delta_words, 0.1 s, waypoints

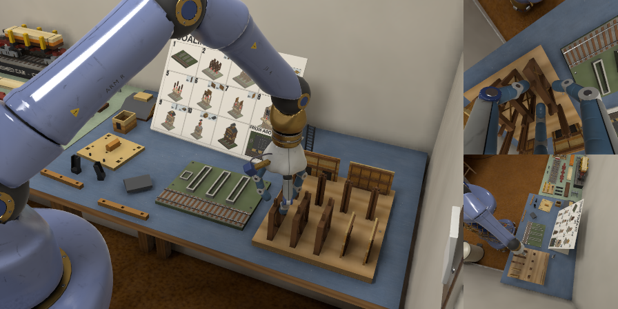R 114 653 799, 0 100 0, -10 0 99, 43, tips 0 -30 147, 25 15 146, -26 15 146. Base. Camera 733, 1 56 83, 100 -1 0

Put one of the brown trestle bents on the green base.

R right 0 tipaway 0 close 10t500506500i496498500m504498500 B500500500
